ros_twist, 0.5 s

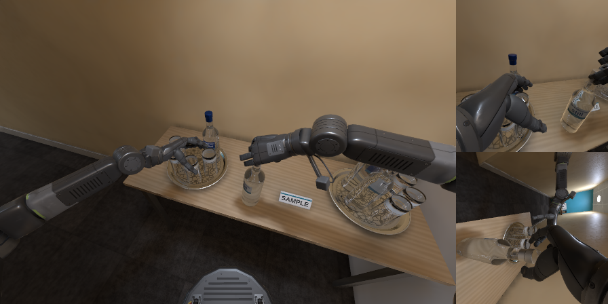R 427 -95 281, 56 11 -82, -20 98 0, 56, tips 15 11 124, 24 82 125, 6 82 125, -10 40 66, -21 39 60. L 475 102 230, -1 -72 -69, -94 25 -24, 92, tips 15 7 124, 21 -100 126, 4 -100 125, -12 -101 122, -28 -100 104. Base. Head 0 47. Camera 76 0 698, 67 0 -74, 0 -100 0

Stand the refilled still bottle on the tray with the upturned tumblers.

right_twist: {linear: {x: 0.000, y: -0.005, z: -0.025}, angular: {x: 0.00, y: 0.00, z: 0.00}}
right_gripper: {position: 0.043}
right_thumb: {thumb_x: 0.000, thumb_y: 0.019, thumb_z: -0.001}
right_index: {index_x: 0.000, index_y: -0.015, index_z: -0.001}
right_middle: {middle_x: 0.001, middle_y: -0.014, middle_z: -0.001}
right_ring: {ring_x: 0.000, ring_y: 0.000, ring_z: 0.000}
right_little: {little_x: 0.000, little_y: 0.000, little_z: 0.000}
left_twist: {linear: {x: 0.000, y: 0.000, z: 0.000}, angular: {x: 0.00, y: 0.00, z: 0.00}}
left_gripper: {position: 0.092}
left_thumb: {thumb_x: 0.000, thumb_y: 0.000, thumb_z: 0.000}
left_index: {index_x: 0.000, index_y: 0.000, index_z: 0.000}
left_middle: {middle_x: 0.000, middle_y: 0.000, middle_z: 0.000}
left_ring: {ring_x: 0.000, ring_y: 0.000, ring_z: 0.000}
left_little: {little_x: 0.000, little_y: 0.000, little_z: 0.000}
cmd_vel: {linear: {x: 0.000, y: 0.000}, angular: {z: 0.000}}
head: {pan: 0.00, tilt: 0.00}
